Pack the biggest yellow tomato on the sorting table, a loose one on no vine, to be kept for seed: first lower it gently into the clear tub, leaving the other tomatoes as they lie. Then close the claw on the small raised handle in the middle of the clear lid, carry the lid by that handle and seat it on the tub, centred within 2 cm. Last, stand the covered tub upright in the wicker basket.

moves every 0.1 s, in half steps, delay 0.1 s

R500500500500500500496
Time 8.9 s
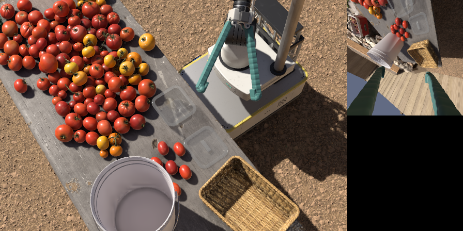C565 R526862433483543411594535499190e568803652

R492508512504500501500
R481518528510500501490
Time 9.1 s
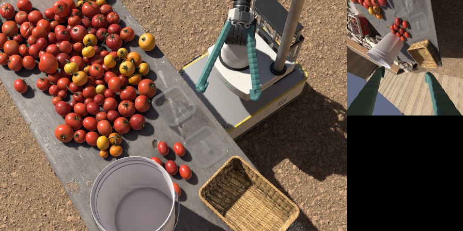C565 R526863433483543411594535499190e568803652

R466528548517502502500
R455538564526502504500
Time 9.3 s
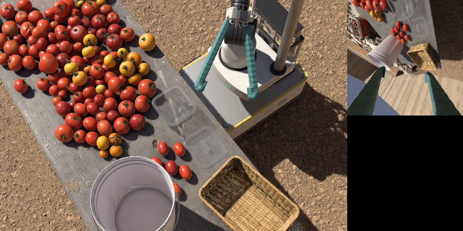C565 R524865437483547413594535501182e572804653

R448544577530502505492
R445548582531502504500
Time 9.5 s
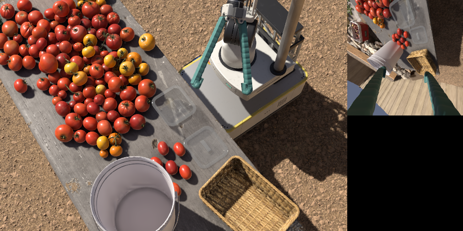C565 R519869444482554418593537504178e578805652

R439550585533504505490
R438552586534504506500
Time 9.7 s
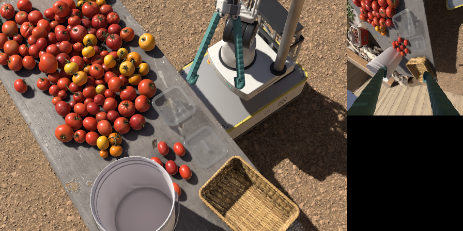C565 R514874453482562424593537508170e587805650

R437552591536504505491
R437554591536504505500
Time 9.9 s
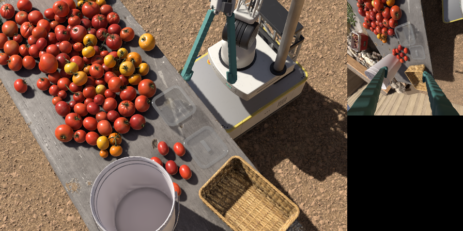C565 R506880464481572433592537513161e597804642

R437556591537504506490
R438554589539506507500
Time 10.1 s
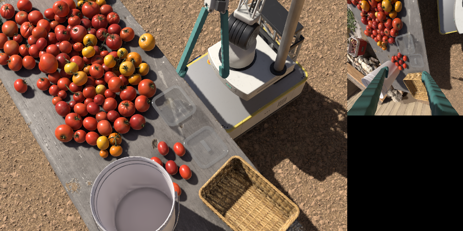C565 R502885471480577439591537516157e599804639

R438552589539506507490
R438552592537504506500
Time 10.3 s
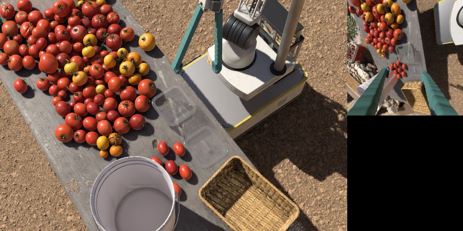C565 R496890480478583449591537520149e600802634

R438552592537504506490
R438552589537504506500
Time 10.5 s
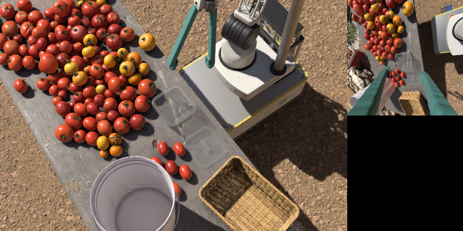C565 R489895489477588459590535524142e600800629

R438550589536504508490
R439552588536504508500
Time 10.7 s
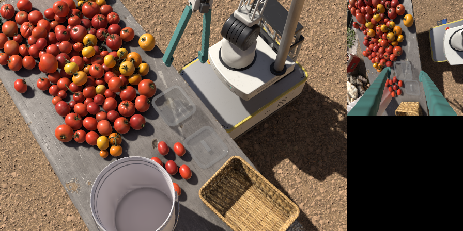C565 R482902500475593472590533528131e598798622

R439550591539504507491
R438550589539504507500
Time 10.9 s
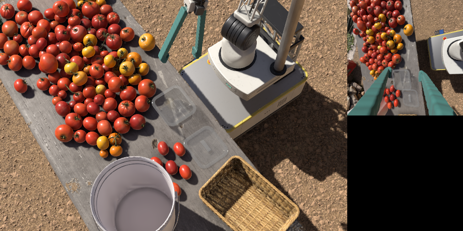C565 R478906507473594480590532531128e597797620

R439550591536504508491
R441550589536502508500
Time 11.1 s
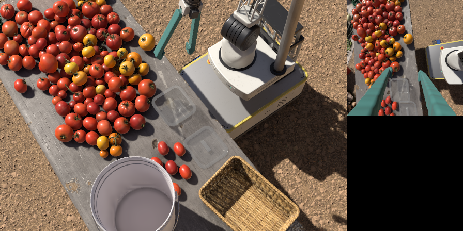C565 R470913519471596495589529535118e592794613

R441550589536502508491
R441550586534502506500
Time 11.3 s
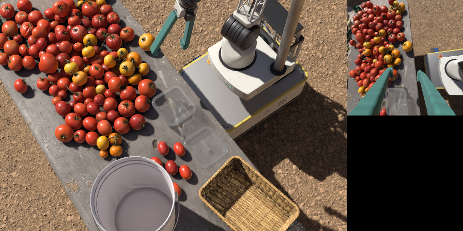C565 R465917526470595503589527537114e590793611

R441550586533502508491
R440556583533502508500
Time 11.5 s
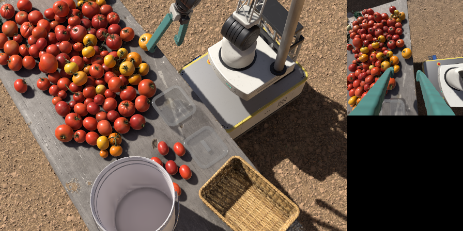C565 R458924537469594516589523540104e584790603

R442562579533502508492
R444568573530502508500
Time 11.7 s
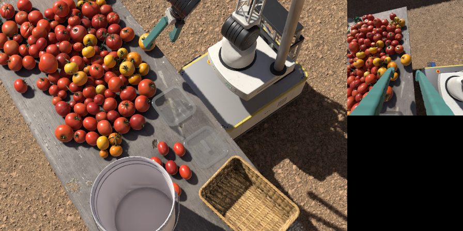C565 R452930546468591526589519542097e577788597

R448572566523502507500
R453576557
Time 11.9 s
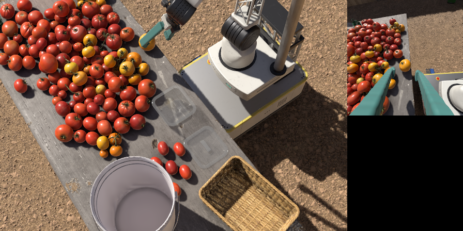C565 R447938553467588534589517543096e571787590

R459572544
R471558530
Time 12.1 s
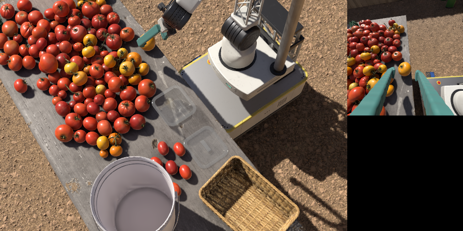C565 R443946558467588535589517543096e567786586

R481538515
R489516506503498503500
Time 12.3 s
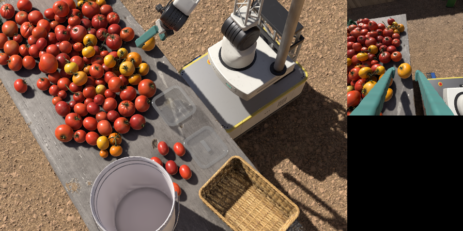C565 R441950560466587535589517543096e565786584

hold
hold
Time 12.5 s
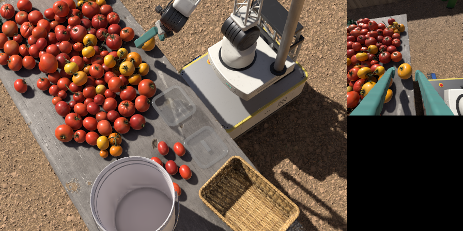C565 R440951560466587536588517544096e563786583

hold
hold
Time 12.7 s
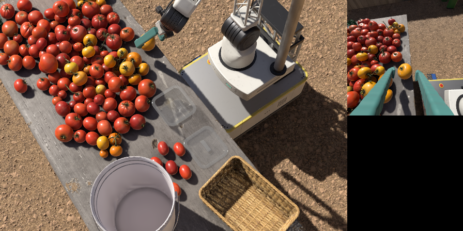C565 R440951560465587536588517544096e563786583

R493516508
R488534514
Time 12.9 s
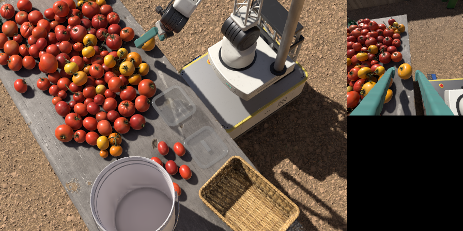C565 R440952561465587536588517544096e562786582

R484540515
R486536517
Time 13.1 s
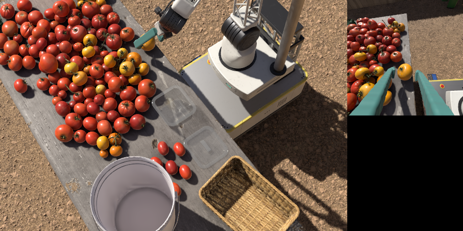C565 R439955562466587536588517544096e561786581

R485532514
R489526509
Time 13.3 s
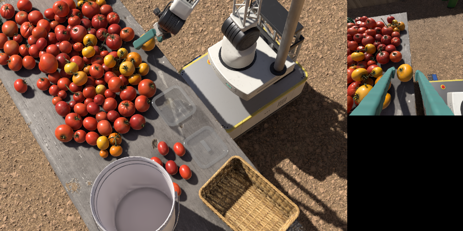C565 R437960564466587536588517544096e556786578

R492522509
R492520509
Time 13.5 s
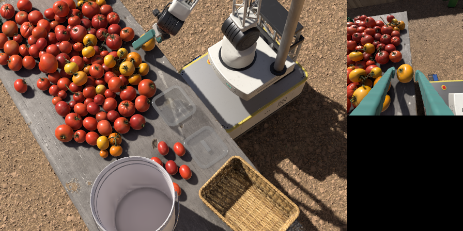C565 R436962565465587536588517544096e554786577

R495514506
R499504502
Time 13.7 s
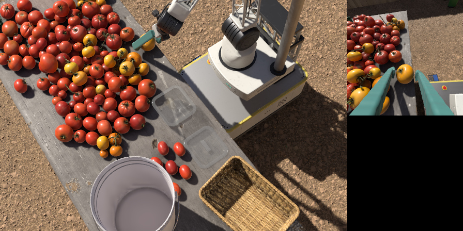C565 R435964566466587536588517544096e553786576

hold
R500498500499500502477
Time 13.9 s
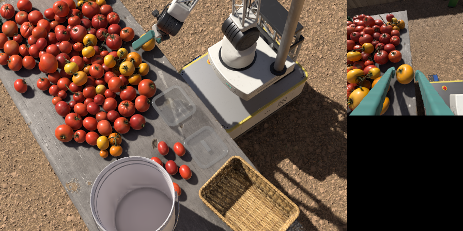C565 R435964566465587536588517544096e553786576

hold
R500500500500500500500
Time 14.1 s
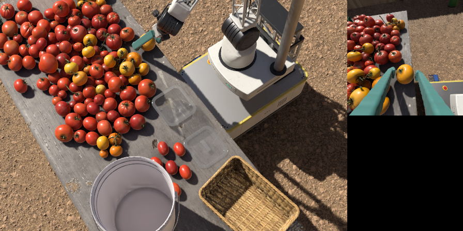C565 R435964566465587536588518544096e554786576

hold
hold
